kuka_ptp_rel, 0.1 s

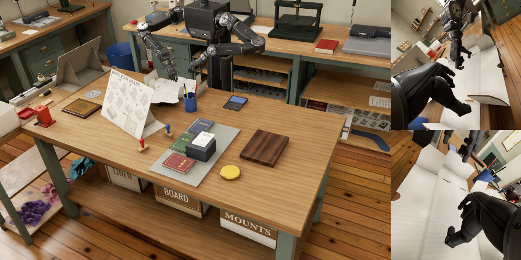R joints 78 32 -104 103 71 -36 7, 463 7 35, 0 0 -100, 34 94 0, 29, tips 13 11 90, 13 68 91, 5 36 62, -8 34 55, -18 33 50. L joints 35 71 -54 136 56 -43 14, 400 151 107, 11 -13 -98, -64 75 -18, 59, tips 14 2 104, 14 -86 105, 4 -53 98, -9 -41 88, -17 -33 72. Torso joints 770. Base. Camera 2039 1520 1155, -62 -53 -58, -61 79 -7

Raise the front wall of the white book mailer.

L: GRIP(80.6)
L: SET_thumb({thumb_x -1.3, thumb_y 0.4, thumb_z -0.4})
L: SET_ring({ring_x 0.0, ring_y 3.8, ring_z 1.5})
L: SET_little({little_x 0.4, little_y -6.3, little_z -2.9})
